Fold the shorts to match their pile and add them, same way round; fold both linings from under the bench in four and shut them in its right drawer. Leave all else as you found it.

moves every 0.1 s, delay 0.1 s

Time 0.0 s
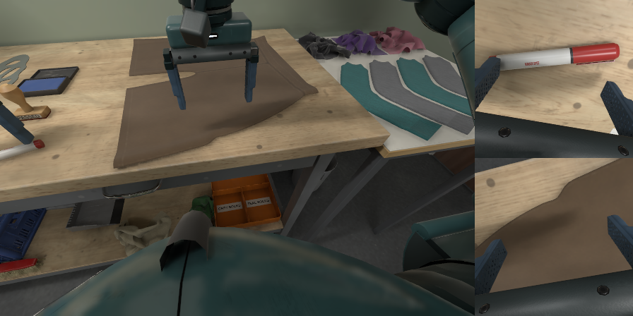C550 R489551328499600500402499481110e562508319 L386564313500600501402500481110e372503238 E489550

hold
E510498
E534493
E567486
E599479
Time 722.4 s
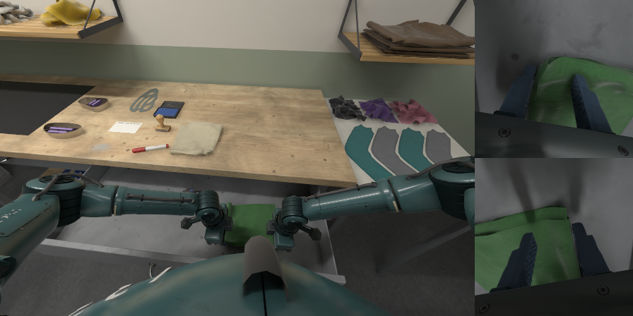C545 R529663313490599505490504401040e590562295 L487663317516599503509496599040e412579300 E506546

R499491494497500500500 L499492494497500500500e498494503
R499489493 L499489493
R499487494 L499487493
R500486494 L499486493
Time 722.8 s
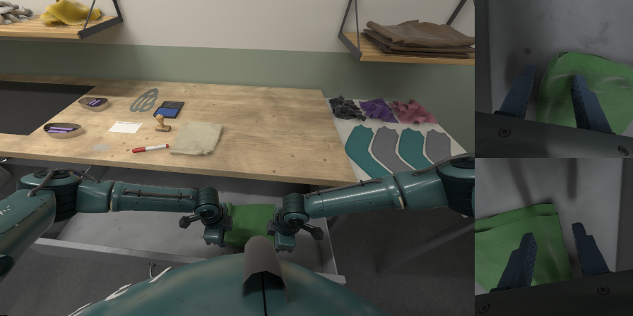C545 R528658310490599501490500400040e593559295 L487658314516599499510500600040e410576301 E506546

R500484495 L500484495
R502475502501500500500e507481501 L499475503501500500500
R505465510502500500500 L497464512502500500500
R506460514502500500500 L497459515502500500500
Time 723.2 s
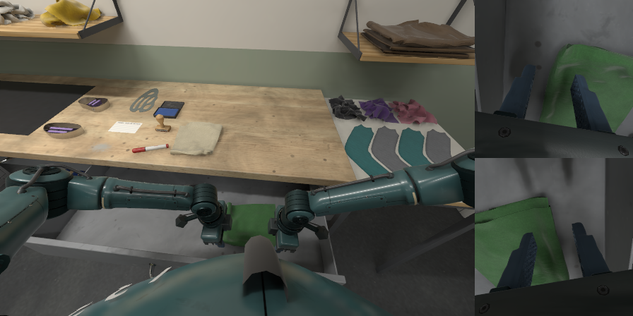C545 R529648310490599502490501400040e596551295 L486649314516599500509498600040e407571302 E506546

R506459515503500500500 L498459515502500500500
R506459515503500499500 L498459515503500500500
R506459515502500499500 L497459516503500500500
R505458515502500500500e507473495 L497459516503500500500e496477506
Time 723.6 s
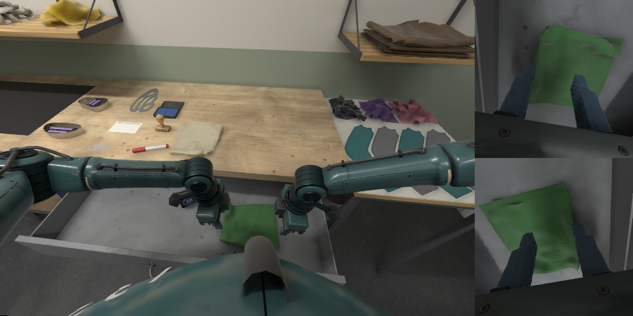C545 R531630316490599507490506401040e601540293 L485631320516599504510494599040e404563304 E506546

R505462514503500500500 L498462514
R503477508 L498476509501500500500
R501493503
L500500500
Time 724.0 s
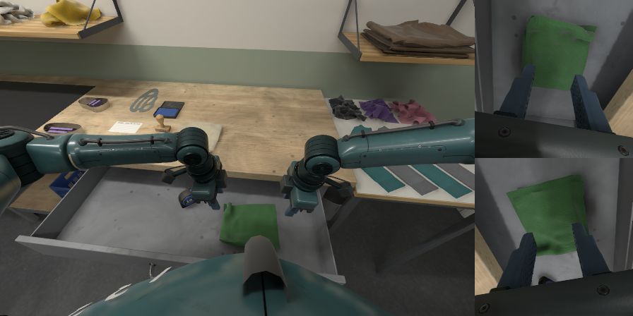C545 R533617320490599510491509401040e603534291 L484618325516598507510492599040e403557305 E506546

hold
hold
hold
B500501500
B500504500
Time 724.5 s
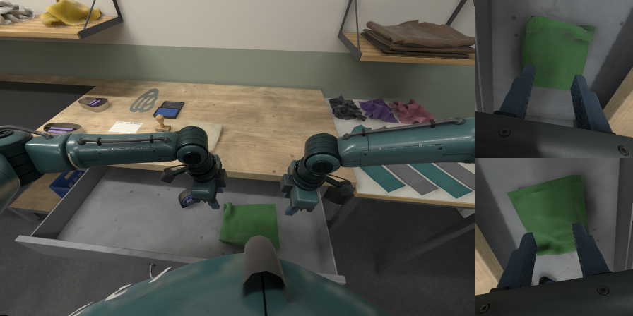C545 R533617321490599510490509401040e603534291 L484618325516598507509492599040e403557305 E506546

B501509500
B501514500
B501519500
B501523500
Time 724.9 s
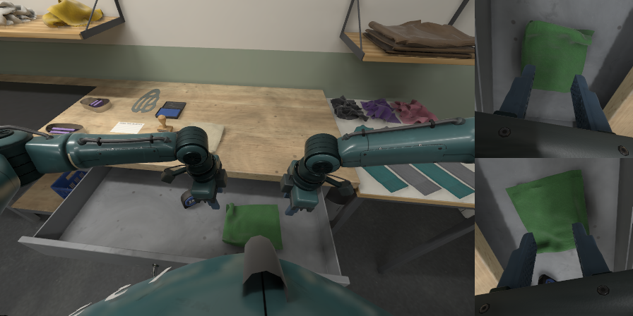C545 R533617321490599510490509401040e603534291 L484618325516599507509492599040e403557305 E506546

B501527501
B501530501
B502533500
B502534500
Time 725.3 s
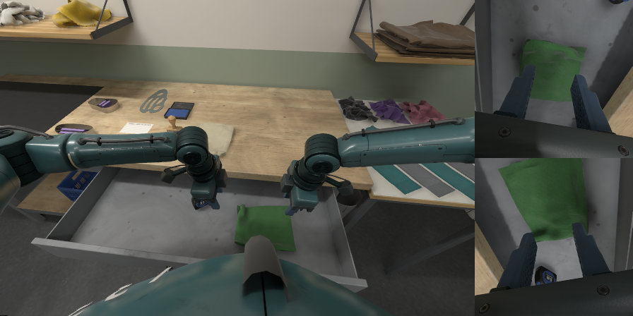C545 R533617321490599510490509401040e601534292 L484618325516598507509492599040e401557306 E506546

B502536500
B502537501
B502537501
B502536500
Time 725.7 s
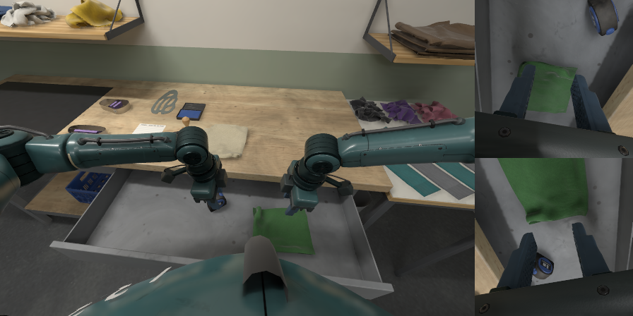C545 R533617321490599510490509401040e601534292 L484618325516598507509492599040e401557306 E506546

B502536500
B502534500
B501532501
B501529501
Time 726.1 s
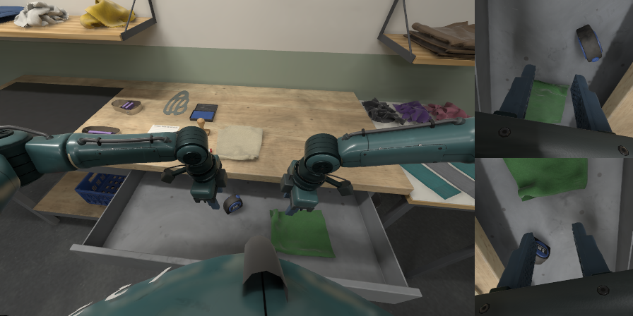C545 R533617321490599510490509401040e601534291 L484618325516598507509492599040e401557306 E506546

B501526500
B501522500
B501517500
B501513500
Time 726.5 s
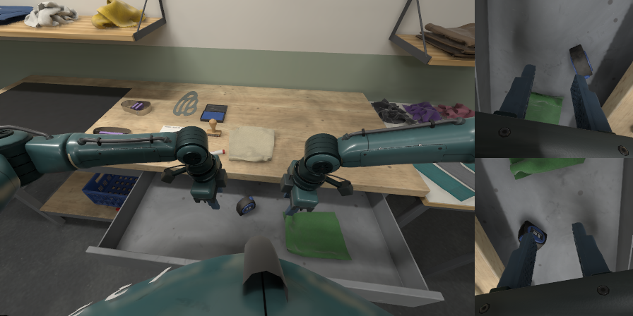C545 R533617321490599510490509401040e603534291 L484618325516598507509492599040e403557305 E506546

B501508500
hold
hold
hold
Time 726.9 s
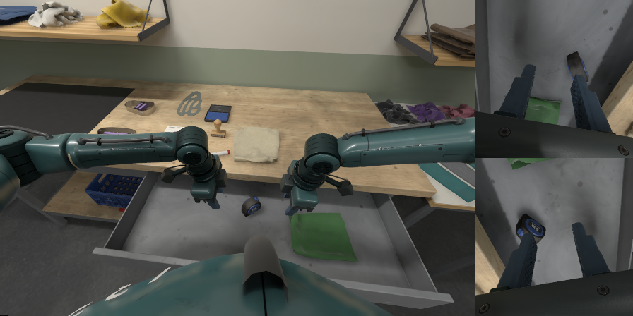C545 R533617321490599510490509401040e603534291 L484618325516598507509492599040e403557305 E506546

hold
hold
R499500516500500501504 L504500515500500500504
R498500531 L508500529500500499500
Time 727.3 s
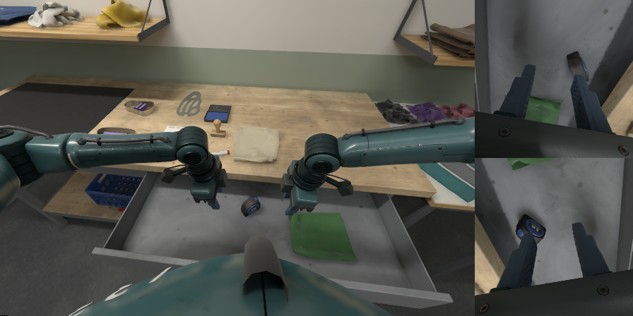C545 R533617321490599510490509401040e602534292 L484618326516599507510492599041e404557306 E506546

R497500538499500502500 L510500535
R496500537500500502500 L509500535499500499500
R496500537500500502500 L510499535
R497500537500500502500e484505510 L510499534500500499500
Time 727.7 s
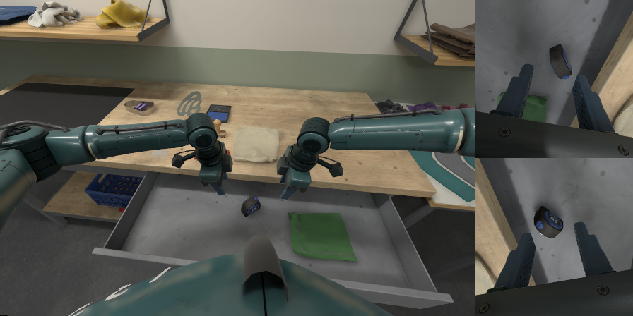C545 R532617337487599509490508401044e597537296 L488618341517598506509493599044e411557310 E506546

R497500537500500502500e484504510 L510499534500500498500
R497500537501500502500 L509499535
R496499537501500502500 L509499535
R497499537500500502500 L510500534500501499500
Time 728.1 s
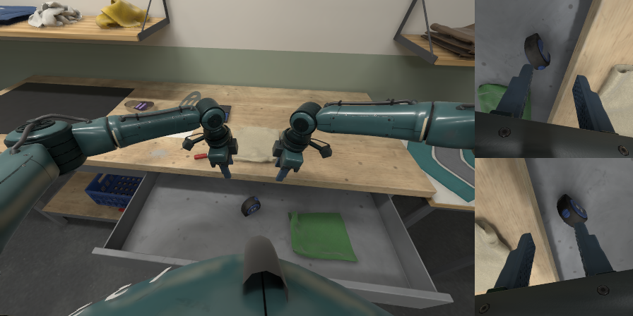C545 R531617354484598509490507401044e589540300 L492617356519598505509493599044e421557313 E506546

R497500537500500502500 L510500534
R497500537501500502500 L509499534501500499500
R497499537501500502500 L509499534501500498500e533495507
R497499535 L509499532e535493505
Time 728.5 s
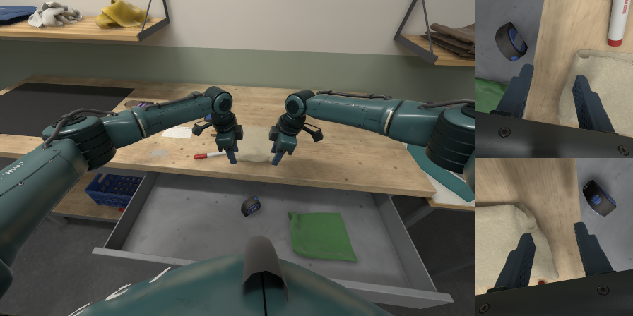C545 R529617370481598509490507401044e576546304 L496617371521598504510493599044e434556316 E506546

R498500522500500501500 L505499521
hold
L500500500
hold
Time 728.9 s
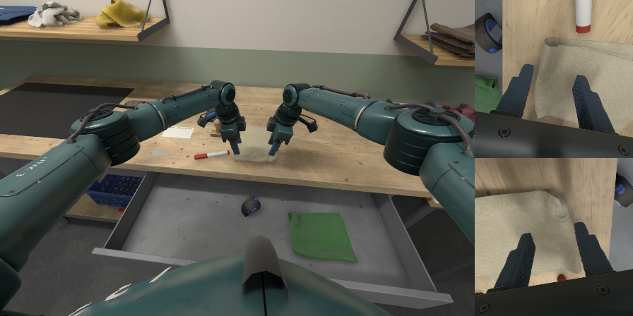C545 R529617377480598508490506401044e569548306 L498617378522598505510493599044e441555317 E506546

hold
hold
R501506501500500500506 L500506502499500500506
R503512502 L501513505
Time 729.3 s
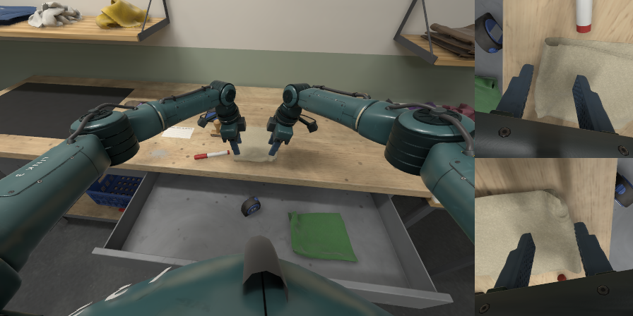C545 R529617378480598509490507401045e568548306 L498617378521598505510493599044e441556317 E506546

R504516502499500500500 L502516506498500500500
R503515502 L501515505
R501509501499500500500 L500509503
R500503500
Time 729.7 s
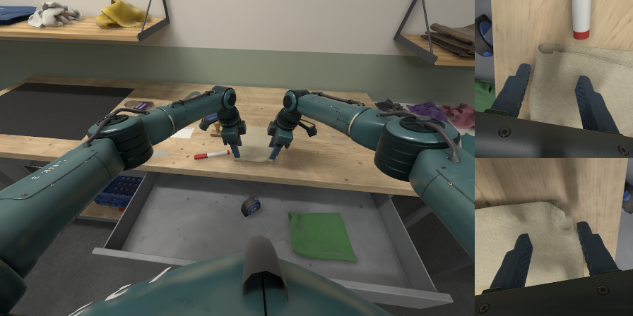C545 R530623378480598507490506401050e565552305 L499624380521598503510495599050e448558316 E506546

R500500500
hold
hold
hold
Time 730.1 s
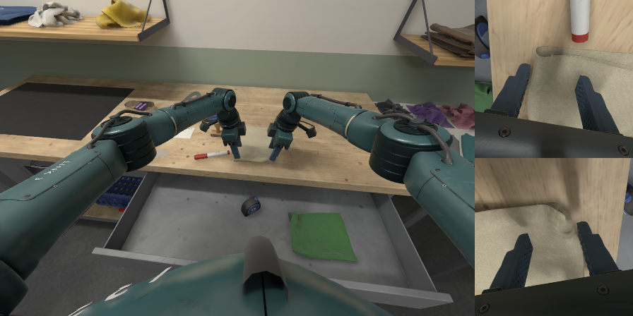C545 R530624378480598507490505401050e565552305 L499624380521598503510495599050e448558316 E506546

L500499500
L501499500
hold
hold
hold
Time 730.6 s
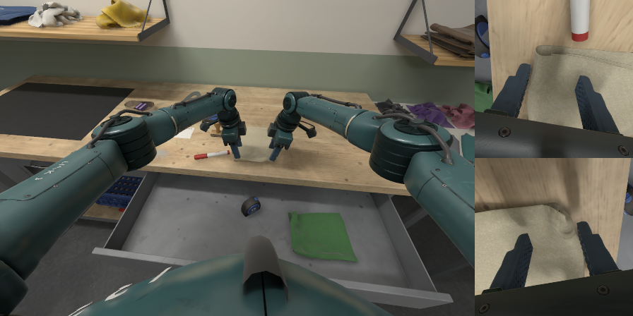C545 R530624378480598507490505401050e565552305 L499624380521598503510495599050e448558316 E506546

R500506500 L500506500
R500511500 L500512500
R499514500 L500514500
R500513500 L500513500
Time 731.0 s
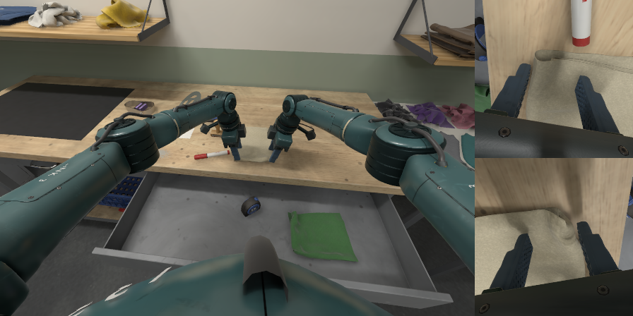C545 R530627378480598507490505401050e562555305 L499628380521598503510495599050e450559315 E506546

R499510500 L500510500
R500507500 L500507500
R500505500 L501505500
R500504500 L501505500
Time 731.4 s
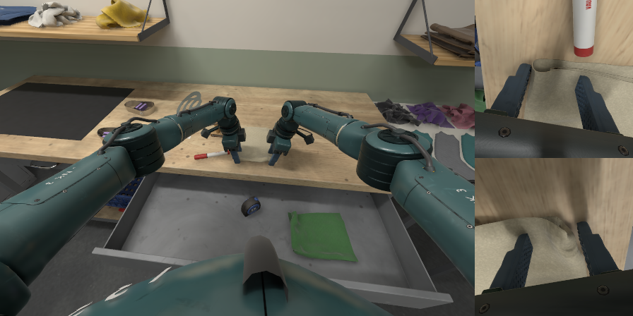C545 R531631379480598507490505401050e560557305 L499631381521598503510495599050e452561315 E506546

R500504500
hold
hold
R500503500500500500494 L500502500500500500494
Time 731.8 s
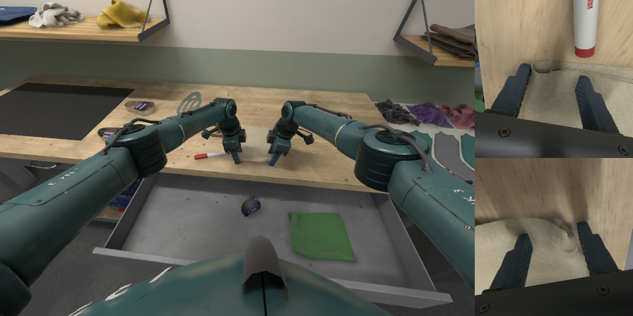C545 R531631379480598507490505401050e560557305 L499631381521598503510494599050e453561315 E506546

R500502500500500500488 L500502500500500500488
hold
L499501500
hold
hold
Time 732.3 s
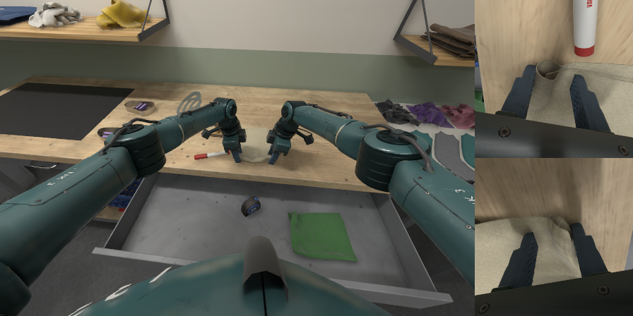C545 R530631379480598507490505401038e560557305 L499631381521598504510494599038e452561315 E506546

R500502500500500500493 L499502500499500500493
hold
hold
hold
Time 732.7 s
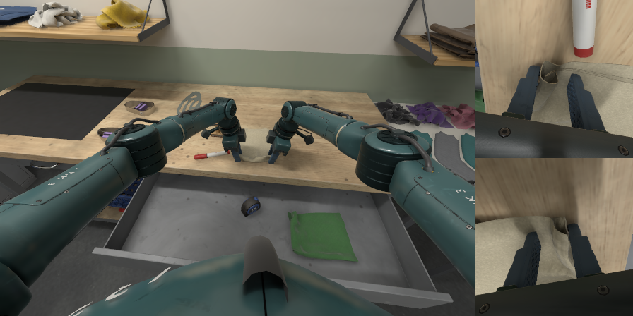C545 R530631379480598508490506401031e560557305 L499631381522598503510494599031e453561315 E506546

R500501499499500500494 L500502499500499500494
hold
hold
hold
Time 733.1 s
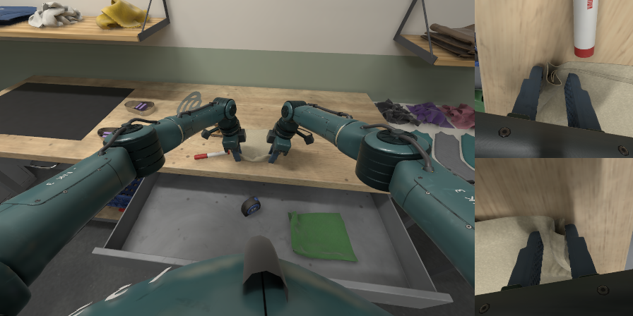C545 R530631379480598507490505401026e560557305 L499631381522598504509494599026e452561315 E506546

R500502500500500500494 L499502500499500500494
hold
L500502499
hold
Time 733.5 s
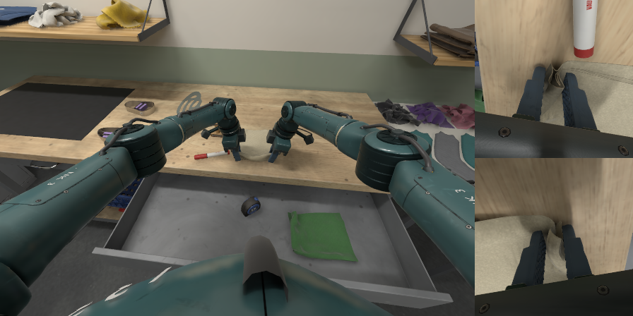C545 R530631379480598508490506401020e560557305 L499631381522598503510494599020e452561315 E506546

R500501499499500500494 L500502500500500501493
hold
hold
hold
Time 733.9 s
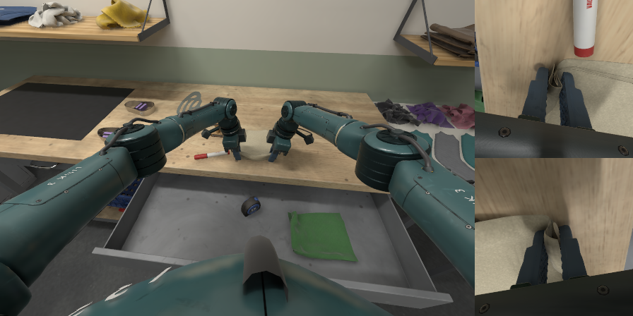C545 R530631379480598507490505401014e560557305 L499631381521598504510494599014e453561315 E506546

R500502500500500500493 L499501499499500500493
R500502500500500500493 L500501499499500500493
R500502500500500500495 L500502500500500500495
R500502499500500500495 L500502500500500500495
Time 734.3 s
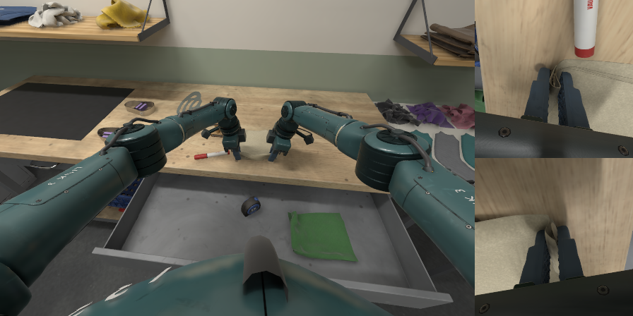C545 R530631379480598507490506401010e560557305 L499631381521598503510495599010e453561315 E506546

L499502500500500500495
R501502500
hold
hold
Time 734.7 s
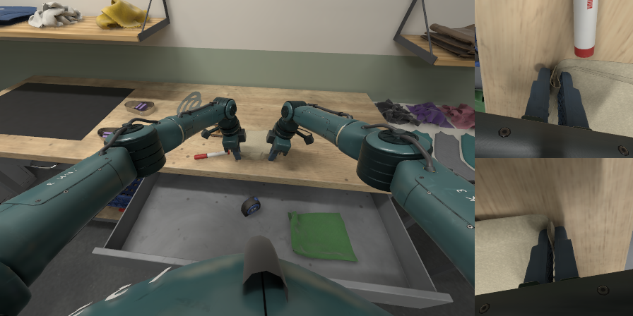C545 R530631379480598508490506401004e561557305 L499631381521598504510494599010e452561315 E506546

R501502500499500500490 L500502500
hold
hold
hold
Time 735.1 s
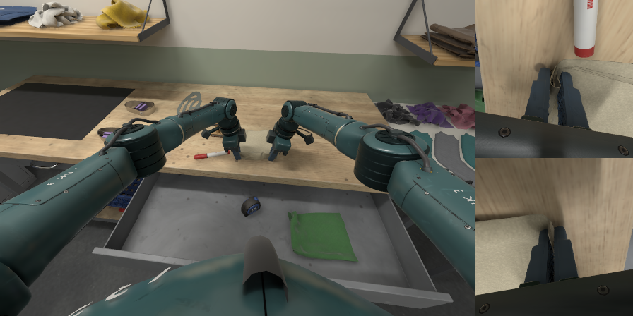C545 R530631379480598507490505401003e560557305 L499631381521598504510494599010e452561315 E506546

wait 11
L500501499499500500524
L499500499
L499499499500500500500
L500498499
hold
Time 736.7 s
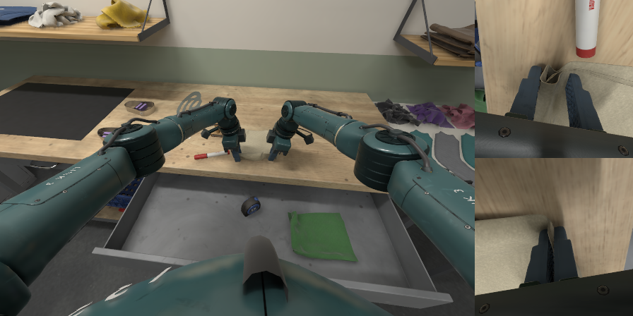C545 R530631379480598507490505401003e560557305 L499631380521598503510495599033e451561315 E506546

L500499499
L500500498
hold
hold
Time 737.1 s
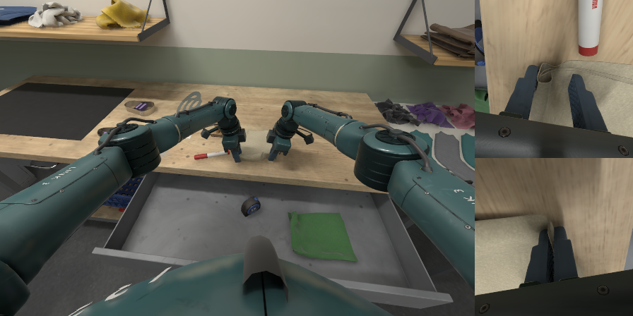C545 R530631379480598507490505401003e560557305 L499630379521598503510495599034e449561315 E506546

L500500500
hold
hold
L500500501500500500508
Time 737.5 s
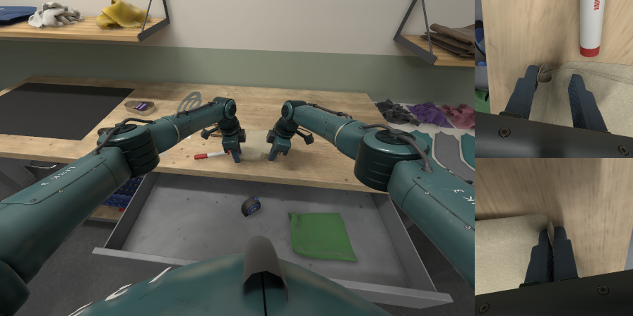C545 R530631379480598507490505401003e560557305 L499630379521598503510495599034e449561315 E506546

L500500502
L500500502
L500500502
hold
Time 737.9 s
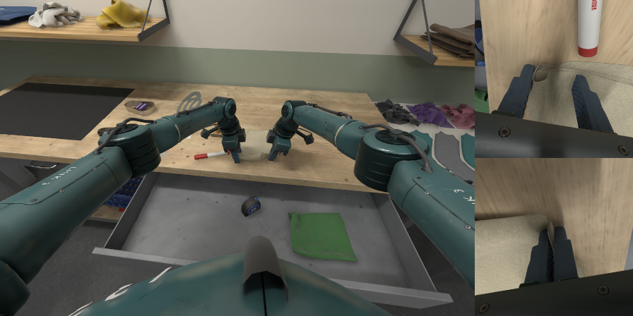C545 R530631379480598507490505401003e560557305 L499630380521598503510495599042e450561315 E506546

L500501501
L500502501
L500503500
L501504500
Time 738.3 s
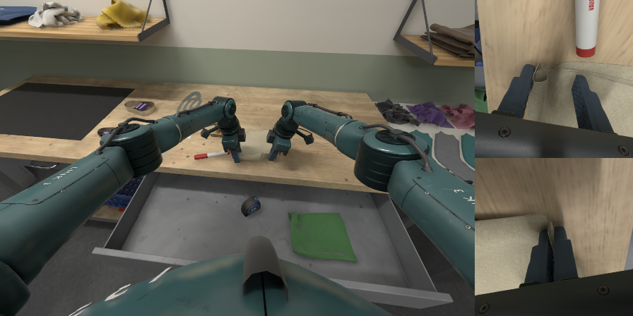C545 R530631379480598507490505401003e560557305 L498631380521598503510495599042e451561315 E506546

L500504501
hold
R500502500 L500502500
hold
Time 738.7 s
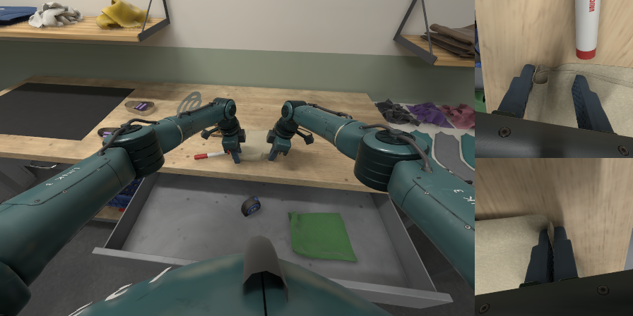C545 R530631379480598507490505401003e560557305 L498631380521598503510495599042e452561315 E506546

hold
L500502500500500500494
hold
hold
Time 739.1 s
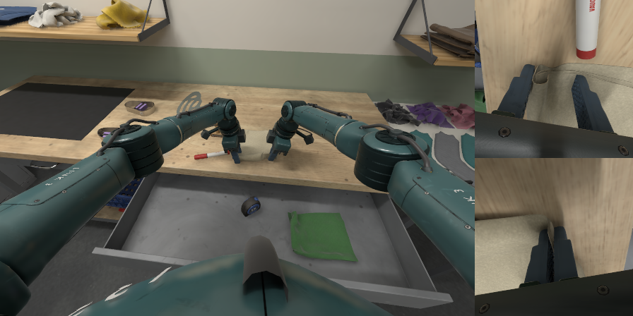C545 R530631379480598507490505401003e560557305 L499631380521598504510494599036e451562315 E506546

hold
L500502499499500500494
hold
L500502500
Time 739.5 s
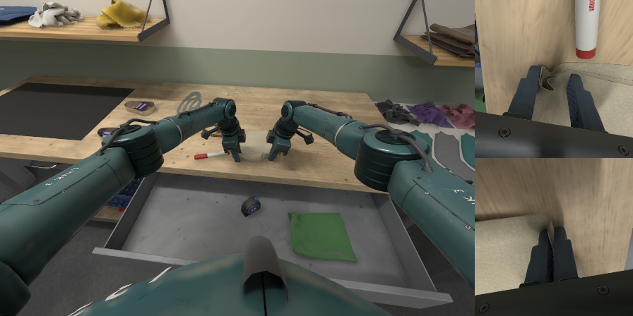C545 R530631379480598507490505401003e560557305 L499631380521598503510494599031e451561315 E506546

hold
L500502499500500500493
hold
hold
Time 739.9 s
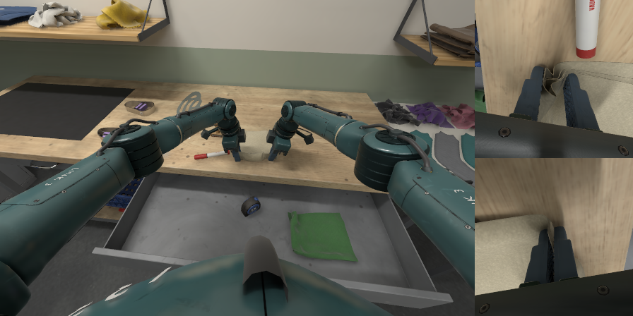C545 R530631379480598507490505401003e560557305 L499631380522598504510494599024e451562315 E506546

hold
L499502500499500500494
hold
hold
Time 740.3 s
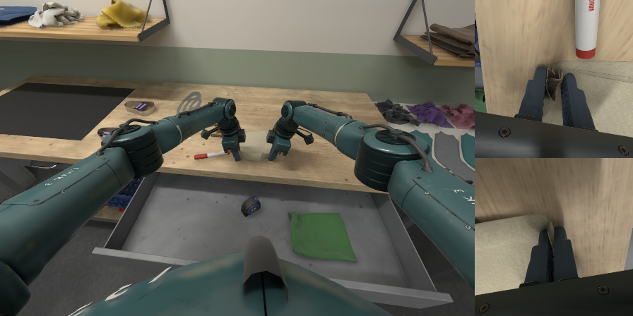C545 R530631379480598507490505401003e560557305 L499631380522598503510494599018e451561315 E506546

hold
L500502500500500501494
hold
L500502499
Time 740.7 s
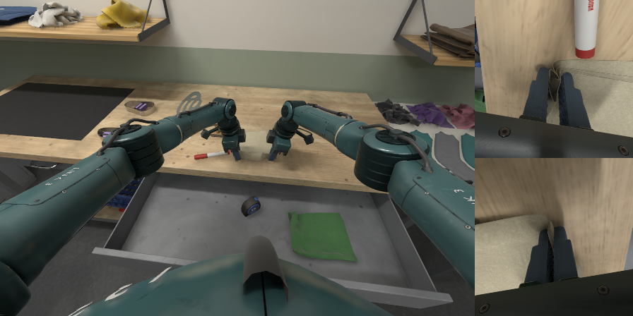C545 R530631379480598507490505401003e560557305 L499631381521598504510494599012e451561315 E506546

hold
L499502499499500500494
L500502500499500500494
L500502500
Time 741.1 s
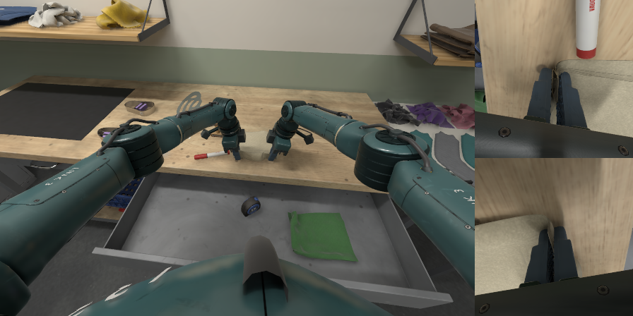C545 R530631379480598507490505401003e560557305 L499631380521598503510495599008e452561315 E506546

hold
hold
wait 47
R502497500501500500500 L501497501501500500500
R503492501502500500500 L502492501502500500500
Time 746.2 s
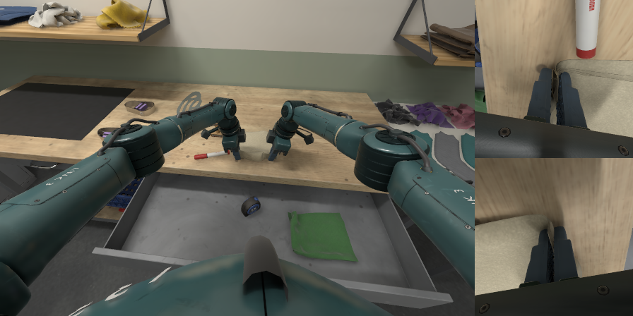C545 R530630379480598507490505401003e561557305 L499631380521598503510495599007e451561315 E506546

R503488502503500500500e516488502 L503488501502500500500
R503488501 L503487501502500499500
R503488501502500499500 L503488501502500499500
R503488501502500500500 L503488502503500500500
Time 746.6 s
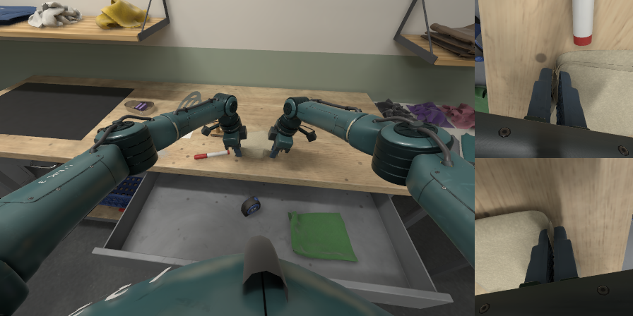C545 R532626379480597510490509401003e567552305 L500626381522597506510491599007e447560316 E506546

R504485503503500500500 L504485503503500500500
R504482505503500500500 L505482505503500500500e497488502
R505481506504500500500 L504481506503500499500
R505481506504500500500 L504480507504500499500
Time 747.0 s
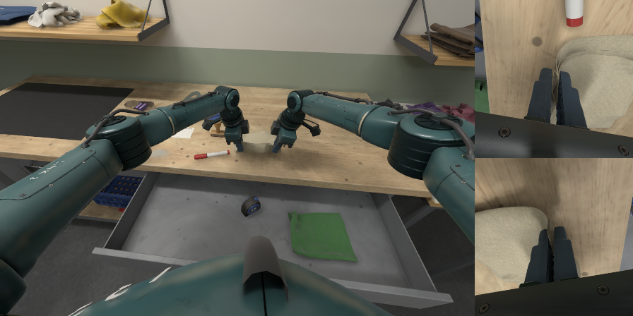C545 R533619381480597515490513401003e572548305 L502619382522597511510487599007e445555317 E506546

R505481505504500499500 L505481506504500500500
R504480506504500499500 L505480506504500500500
R504481506503500500500 L505481506503500500500
R504481506503500500500e505488499 L504481506504500499500
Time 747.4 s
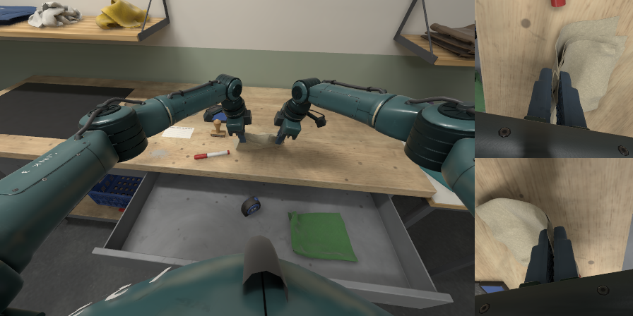C545 R535610383481596521490519402003e576543305 L504611385522596516510481598007e445552317 E506546

R505481506504500500500e506487500 L504481506504500499500
R505480505504500500500 L503480506503500500500
R503480502 L504479504502500500500
R502478501501500499500 L502479501502500500500
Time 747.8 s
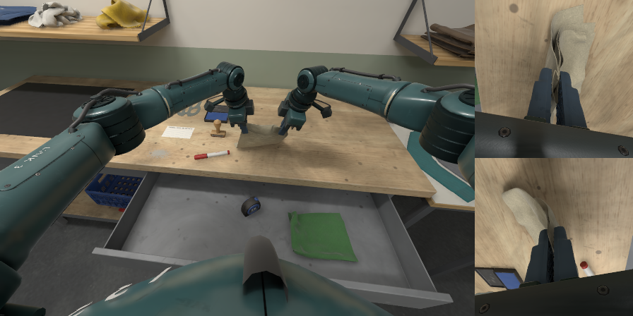C545 R537602385481595526490524403003e579538304 L505602387523595521510476597007e445548318 E506546

R501478500501500499500 L500478501
R500477500502500500500 L500477501501500500500
R501478500 L502478500501500500500
R501478501501500500500 L502478500501500500500
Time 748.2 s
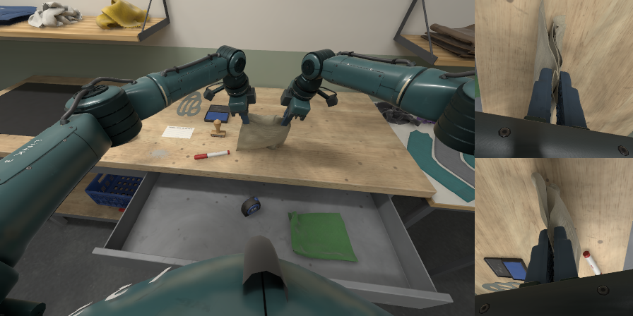C545 R538592385482594528490526404003e581533303 L506592388523594523510474596007e444543318 E506546

R501478501e501486497 L500478501501500500500
R500479498 L500479499
R497487487 L497487488499500500500e486492500
R495495476498500500500 L495495477498500500500e476495500
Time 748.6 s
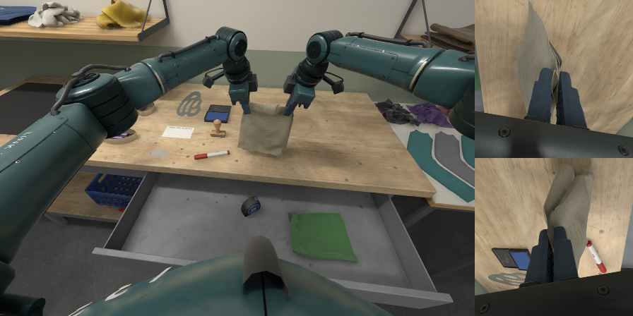C545 R538583384482594528490527404003e583528302 L506583387523594524509473596007e442539319 E506546

R494498471496500500500 L492499471497500500500
R493499470496500500500 L492499470496500500500
R493499471496500501500 L493499471495500501500
R493498471496500501500 L493499471496500501500
